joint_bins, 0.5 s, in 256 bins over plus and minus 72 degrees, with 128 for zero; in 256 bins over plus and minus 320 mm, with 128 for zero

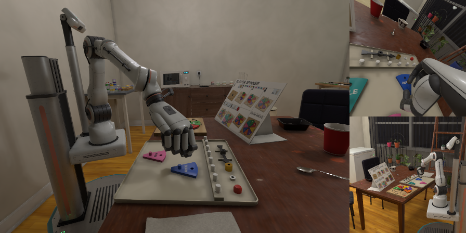R joints 62 11 106 -8 31 -8, 369 -534 48, -1 2 -100, 47 -88 -2, 10, tips 25 44 155, 25 90 157, 9 62 105, -14 57 94, -30 56 85. Torso joints 286. Base. Camera 214 -1045 336, 27 93 -26, 96 -29 -4

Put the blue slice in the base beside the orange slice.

137 138 118 164 135 68 20 128 128 128 128 128 128 128 128 128 128 128 128 128 128 128 128 128 128 128
